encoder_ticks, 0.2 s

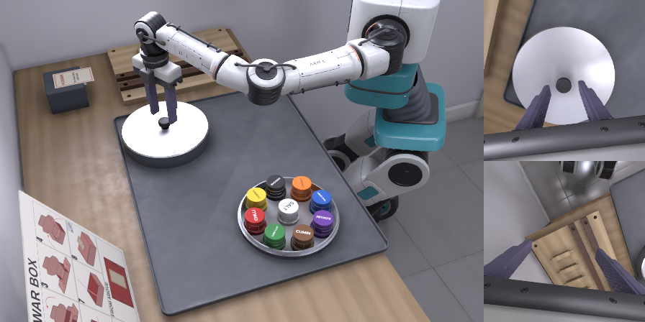R joints 125 17 -107 67 -57 98 -133, 514 -107 253, 0 0 -100, 0 100 0, 128. L joints 87 39 -70 56 78 -104 82, 591 361 94, 0 0 -100, -92 40 0, 56. Torso joints 268. Base. Camera 100 1378 983, 19 -69 -69, -97 -25 -1
3467,2241,832,2811,1394,3162,540,128,3037,2488,1254,2685,2931,867,2981,56,268,0,0,2048

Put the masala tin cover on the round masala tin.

3466,2240,832,2810,1394,3162,539,128,3023,2492,1254,2691,2929,881,2983,56,268,0,0,2048
